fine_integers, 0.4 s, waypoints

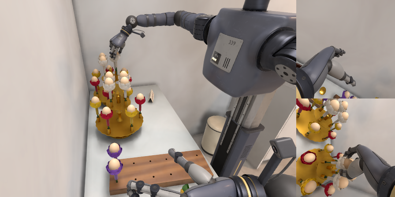R 466 -539 355, 27 -27 -92, 65 76 -3, 43, tips 15 18 124, 23 76 125, 7 76 125, -10 42 59, -22 41 53. L 479 322 407, 54 -83 -16, -84 -53 -10, 96, tips 15 12 123, 21 -106 124, 4 -106 125, -13 -107 122, -28 -104 102. Base. Camera 554 507 691, -24 -81 -53, -96 26 3
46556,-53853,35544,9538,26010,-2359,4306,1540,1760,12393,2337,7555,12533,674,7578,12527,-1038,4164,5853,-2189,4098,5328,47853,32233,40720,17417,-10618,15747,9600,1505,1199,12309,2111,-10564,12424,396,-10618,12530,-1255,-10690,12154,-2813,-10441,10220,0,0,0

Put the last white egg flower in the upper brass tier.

47071,-53914,33701,9554,26124,-2420,2789,1524,2268,12324,2333,7486,12528,662,7105,12428,-1059,4185,5835,-2145,4095,5317,47870,32239,40709,17414,-10616,15748,9600,1502,1195,12310,2112,-10563,12425,395,-10616,12531,-1257,-10692,12153,-2814,-10440,10221,-13,-6,0
